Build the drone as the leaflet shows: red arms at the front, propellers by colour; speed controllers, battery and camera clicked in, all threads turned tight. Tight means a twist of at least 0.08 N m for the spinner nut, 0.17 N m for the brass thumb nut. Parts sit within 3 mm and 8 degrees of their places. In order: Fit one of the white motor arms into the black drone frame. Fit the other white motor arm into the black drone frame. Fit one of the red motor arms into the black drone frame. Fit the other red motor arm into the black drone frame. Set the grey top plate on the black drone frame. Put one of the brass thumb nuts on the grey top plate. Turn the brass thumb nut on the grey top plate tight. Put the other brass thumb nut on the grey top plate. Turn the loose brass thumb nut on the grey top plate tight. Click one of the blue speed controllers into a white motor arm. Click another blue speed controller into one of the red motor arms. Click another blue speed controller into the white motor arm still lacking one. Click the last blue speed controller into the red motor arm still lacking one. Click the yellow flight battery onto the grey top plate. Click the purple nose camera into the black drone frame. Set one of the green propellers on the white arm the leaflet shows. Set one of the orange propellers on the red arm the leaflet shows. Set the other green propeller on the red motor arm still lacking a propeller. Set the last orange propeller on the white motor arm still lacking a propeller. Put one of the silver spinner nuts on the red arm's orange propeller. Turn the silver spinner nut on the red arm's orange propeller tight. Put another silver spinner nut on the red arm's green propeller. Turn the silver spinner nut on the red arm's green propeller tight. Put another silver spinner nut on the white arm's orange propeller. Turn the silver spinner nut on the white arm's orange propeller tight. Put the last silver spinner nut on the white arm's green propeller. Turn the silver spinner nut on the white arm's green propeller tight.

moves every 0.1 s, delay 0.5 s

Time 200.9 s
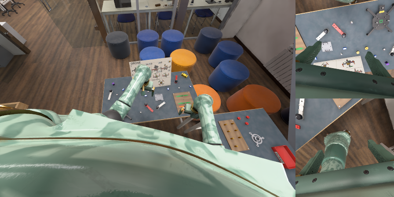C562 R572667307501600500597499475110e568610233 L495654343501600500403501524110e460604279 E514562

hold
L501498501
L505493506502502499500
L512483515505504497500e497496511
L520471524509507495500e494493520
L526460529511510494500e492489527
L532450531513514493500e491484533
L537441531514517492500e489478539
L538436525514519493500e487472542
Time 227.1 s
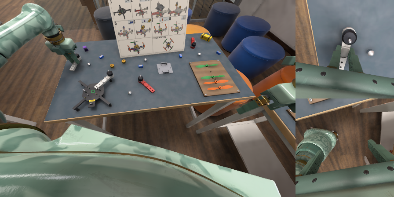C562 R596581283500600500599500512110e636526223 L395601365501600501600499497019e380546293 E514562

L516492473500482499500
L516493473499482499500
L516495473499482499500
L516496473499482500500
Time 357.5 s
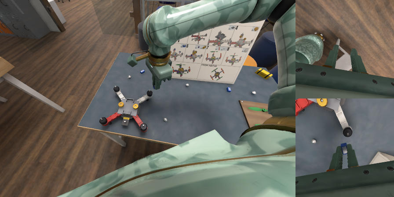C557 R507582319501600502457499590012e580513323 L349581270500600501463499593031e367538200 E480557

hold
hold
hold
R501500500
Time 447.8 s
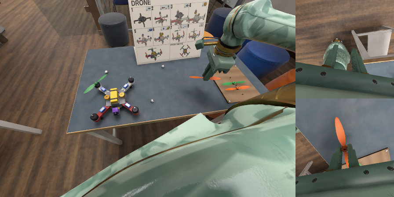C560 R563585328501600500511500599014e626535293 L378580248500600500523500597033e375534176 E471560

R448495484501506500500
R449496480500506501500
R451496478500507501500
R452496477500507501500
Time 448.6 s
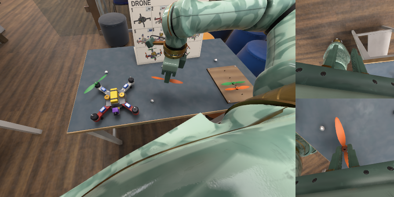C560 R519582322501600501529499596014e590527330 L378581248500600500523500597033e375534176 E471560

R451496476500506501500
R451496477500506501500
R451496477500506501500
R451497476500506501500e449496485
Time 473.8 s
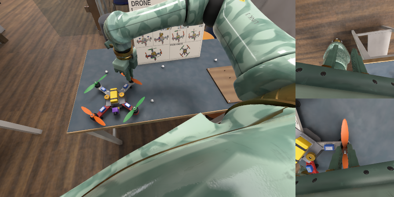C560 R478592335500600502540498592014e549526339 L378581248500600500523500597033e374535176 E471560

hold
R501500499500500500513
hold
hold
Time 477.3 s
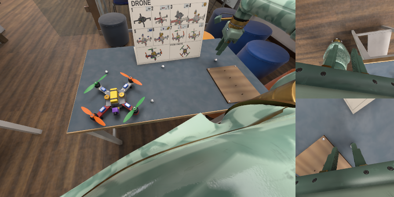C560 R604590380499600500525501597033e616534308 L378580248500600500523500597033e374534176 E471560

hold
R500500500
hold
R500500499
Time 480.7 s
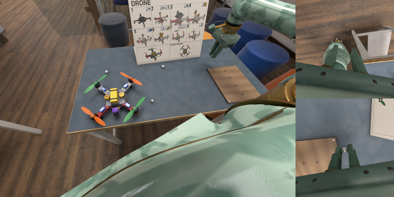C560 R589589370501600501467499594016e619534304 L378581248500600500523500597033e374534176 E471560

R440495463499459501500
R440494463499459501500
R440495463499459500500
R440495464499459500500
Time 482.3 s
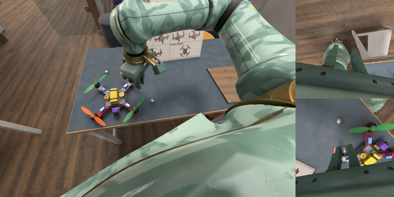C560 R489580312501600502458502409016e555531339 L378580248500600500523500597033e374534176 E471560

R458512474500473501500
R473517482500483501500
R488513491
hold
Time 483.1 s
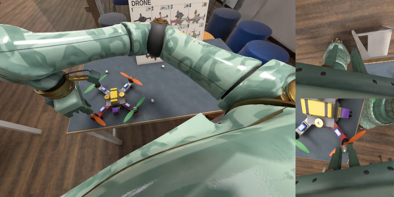C560 R447582286501600502554501416016e507541322 L378581248500600500523500597033e375534176 E471560

R501500500
R501502500
R500504499
R500505499
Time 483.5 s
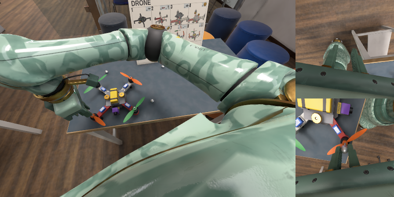C560 R445584285500600502556501417016e506543321 L378580248500600500523500597033e375534176 E471560

R501505499
R501505499500500501500
R500505500
R500505500
R500505500
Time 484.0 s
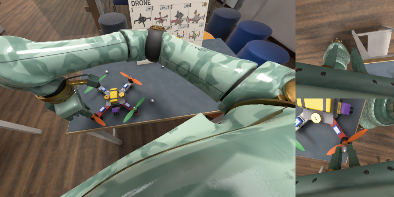C560 R445585285500600502556501417016e506543321 L378580248500600500523500597033e375534176 E471560

R501505499
R501504499
R500505500
R500505500
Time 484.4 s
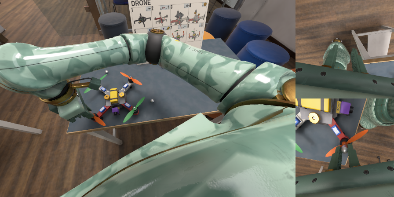C560 R445587285500600502556502417016e506546321 L378580248500600500523500597033e375534176 E471560

R500505500
R500500500
hold
hold
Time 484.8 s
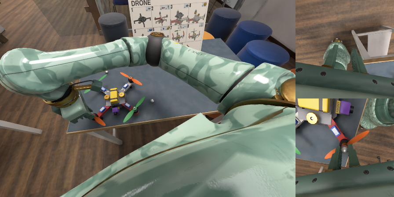C560 R445589285500600502556502417016e507547321 L378580248500600500523500597033e375534176 E471560

hold
hold
hold
R500500500500509500504
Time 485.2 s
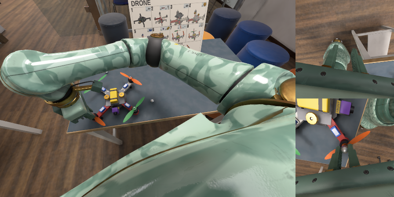C560 R445590285500600502556502417016e506548321 L378580248500600500523500597033e374534176 E471560

R500500500500520500500
R500500500500537500500
R500500500500550500500
R500500500500557500500
R500500500500558500500
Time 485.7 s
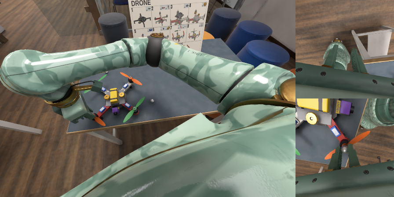C560 R445590285500600502556502417016e507548321 L378580248500600500523500597033e375534176 E471560

R500500500500558500500
R501500500500556499500e498481499
R501500500500542499500
R501500500500528500500
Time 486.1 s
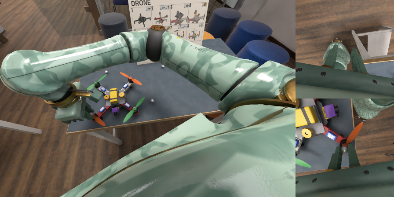C560 R445590285500600502510502401016e507542322 L378580248500600500523500597033e374534176 E471560

R501500500500521500500
R501500500500519500500
R501500500500519500500
R501500499500522500500
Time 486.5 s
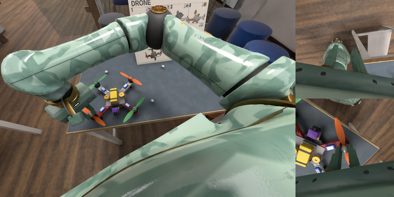C560 R445590285500600501433501426016e507533323 L378580248500600500523500597033e375534176 E471560

R501500499500535499500
R501500499500549499500
R501500499500556499500
R501500499500558499500
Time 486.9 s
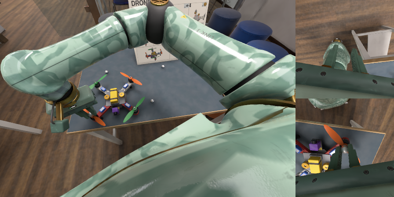C560 R445590285500600501411500455016e507529323 L378580248500600500523500597033e375534176 E471560

R501500499500558499500
R502501499500558499500
R502501499500558499500
R502501499500556499500
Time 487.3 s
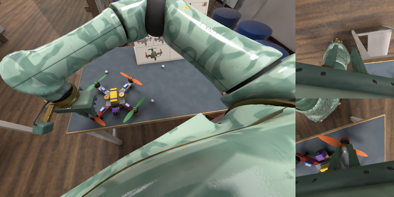C560 R445590285500600501400500504016e507523322 L378580248500600500523500597033e375534176 E471560

R502501499500543499500
R502501499500528499500
R502501499500521499500
R502501499500519500500
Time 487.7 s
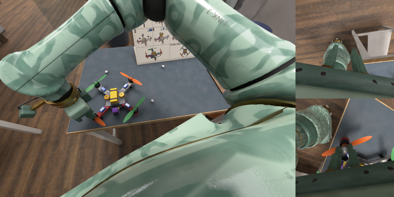C560 R445590285500600501437499577016e506513318 L378580248500600500523500597033e375534176 E471560

R502501498500519500500
R502501498500521499500
R502501498500534499500e497493493
R502501498500549499500e498495495
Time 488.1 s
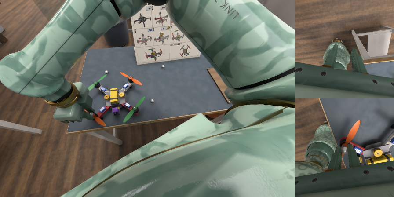C560 R445590285500600501495499600016e505506314 L378580248500600500523500597033e375534176 E471560

R501501498500557499500e499500499
R501501498500555499500e500502501
R501501498500543500500e500502501
R501501498500527500510
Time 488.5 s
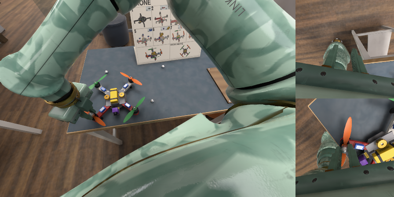C560 R445590285499600502525499597016e504503312 L378580248500600500523500597033e375534176 E471560

R501501499499506500509
R501501499499485500500
R501499500500463500500
R500499500500447500500
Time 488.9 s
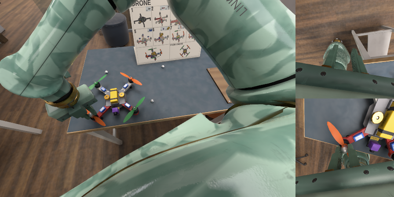C560 R445590285500600502585499553016e504502311 L378581248500600500523500597033e375534176 E471560

R500499500500440500500
R500499500500439501500
R500499500500438501500
R500500500500439500500
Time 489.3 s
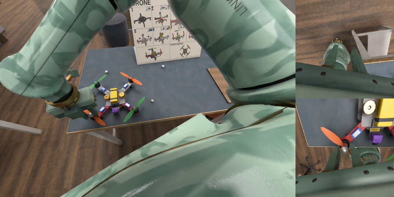C560 R446590285500600501591500541025e504503312 L378580248500600500523500597033e375534176 E471560

R500500500500439500500
R500499500500439500500
R501499500500439501500
R501500500500439501500
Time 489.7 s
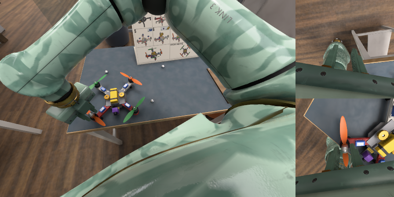C560 R446590285500600501532499595025e506513318 L378580248500600500523500597033e375534176 E471560

R500500499500438501500
R500500499501439500500
R500500500501439500500
R500500500500439500500
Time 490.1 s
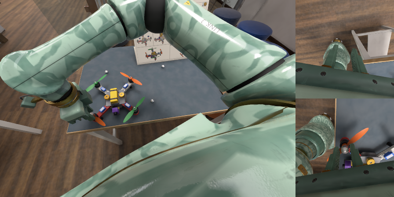C560 R445590285500600501446499584025e507523321 L378580248500600500523500597033e375534176 E471560

R501500500500438501500
R501500500500438501500e500526497
R500499500500439500500
R500500499500439500500
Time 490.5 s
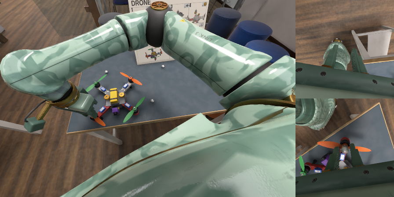C560 R445590285500600501401500510025e507533323 L378580248500600500523500597033e375534176 E471560

R500500499500439501500
R501500500500439501500e499524493
R501499501501439500500
R500500500501441500500e499515494
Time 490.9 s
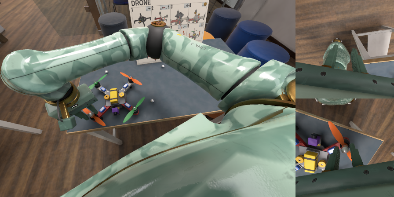C560 R446590285500600501430501428025e507543322 L378580248500600500523500597033e375534176 E471560

R500500499500455500500
R500500499500473500486
R501500500500495500500
R501500500500515500500
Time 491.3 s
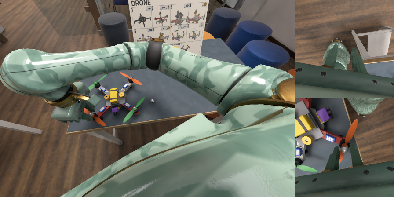C560 R445590285500600501512501401025e507552320 L378580248500600500523500597033e375534176 E471560

R501500500500536500500
R501500500500553500500
R501500500500561500494
R501500500500562499500e501477506
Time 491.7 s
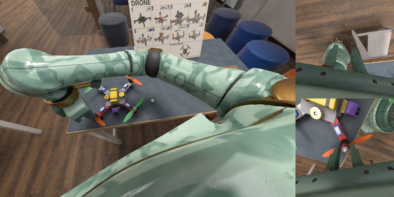C560 R445590285500600501570501429021e506557318 L378580248500600500523500597033e375534176 E471560

R501500500500562499500
R501500500500562499500
R501500499500562499500
R501500499500562499500e499478502
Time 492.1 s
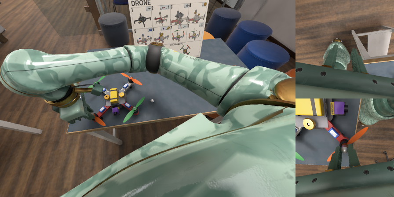C560 R445590285500600501533501405017e507552320 L378580248500600500523500597033e375534176 E471560

R501500499500561499500
R501500499500561499500
R501500499500561499500
R501500499500562500500
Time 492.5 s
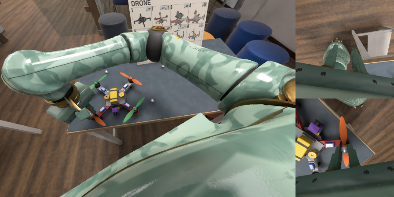C560 R445590285500600501446501416017e507542322 L378581248500600500523500597033e375534176 E471560

R501500499500561499500
R501500499500561499500
R501500499500561499500
R501500499500562499500
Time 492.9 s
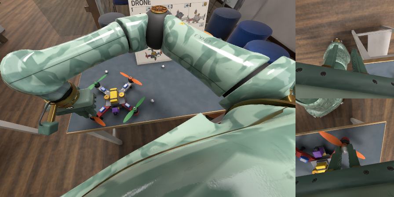C560 R445590285500600501401500490017e507532323 L378580248500600500523500597033e375534176 E471560

R501500499500562499500
R501501499500561499500
R501501499500561499500
R501501499500561499500
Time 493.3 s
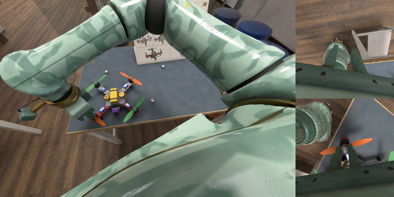C560 R445590285500600501430499571017e507521321 L378580248500600500523500597033e375534176 E471560

R501501499501561499500
R501501499501558500500e497484488
R501501499500545500500e499495496
R501501499500529500500
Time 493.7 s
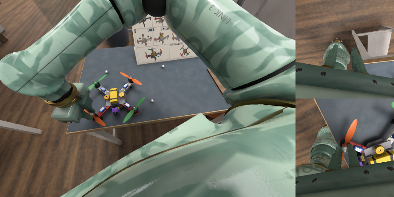C560 R445590285500600501512499599017e505511317 L378580248500600500523500597033e375534176 E471560

R501501499500514500500
hold
hold
hold
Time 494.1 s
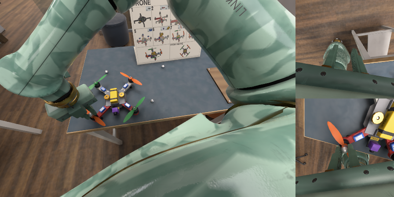C560 R445590285500600502584499554017e504502311 L378580248500600500523500597033e375534176 E471560

R500500500500500500500
hold
hold
hold
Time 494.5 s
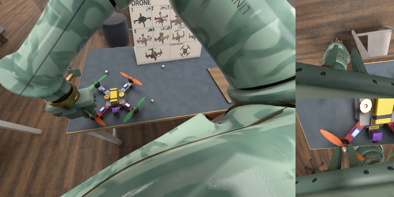C560 R445590285499600502596500529017e504501310 L378580248500600500523500597033e375534176 E471560

R500500500500500500500
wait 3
R501500499500490500510
R501501499500479500509
R501501499500462500500
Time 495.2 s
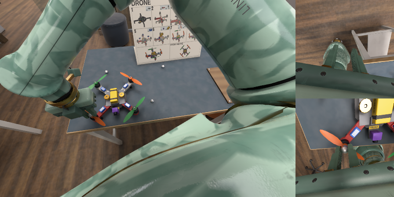C560 R445590285500600501596500528017e504501310 L378580248500600500523500597033e375534176 E471560

R501500500500448500500
R500499500500440500500
R500500500500438501500
R500500500500439501500
R501500500500439500500
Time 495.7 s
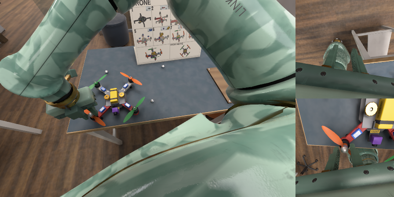C560 R445590285500600501588499547026e504503312 L378580248500600500523500597033e375534176 E471560

R500499500500439500500
R500500500500439500500
R500500500500439500500
R500500500500438501500
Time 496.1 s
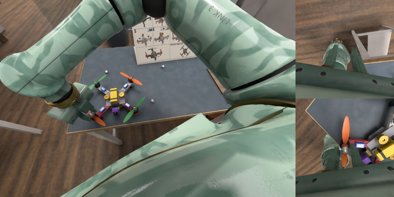C560 R446590285500600501521499598026e506513318 L378580248500600500523500597033e375534176 E471560

R500500500500439501500
R501500500500439500500
R501499499501439500500
R500499499500439501500
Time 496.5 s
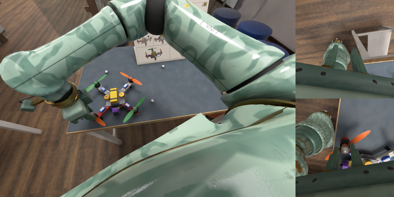C560 R446590285500600501437499578026e507523321 L378580248500600500523500597033e375534176 E471560

R500500500500438501500
R500500500500438500500
R501500500500439500500e499525496
R500500499500439501500
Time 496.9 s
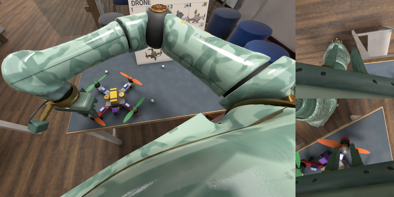C560 R446590285500600501400500499026e507533323 L378580248500600500523500597033e375534176 E471560

R500500500500439501500
R501499500501439500500e499522492
R501500500501439500500
R500500499500441501500e499514494
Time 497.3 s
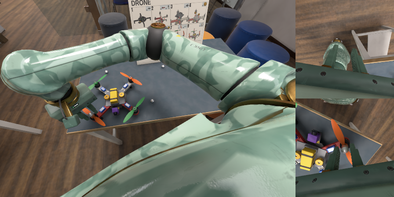C560 R445590285500600501439501421026e507542322 L378580248500600500523500597033e375534176 E471560

R500500500500455500500
R500499500500472500486
R501500499500495500500
R501500500500515500500
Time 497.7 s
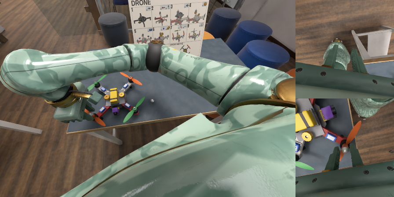C560 R446590285500600502523501403026e507552320 L378580248500600500523500597033e375535176 E471560

R501500500500536500500
R501500499500553500494
R501500499500561499500
R501500499500562499500e500478506
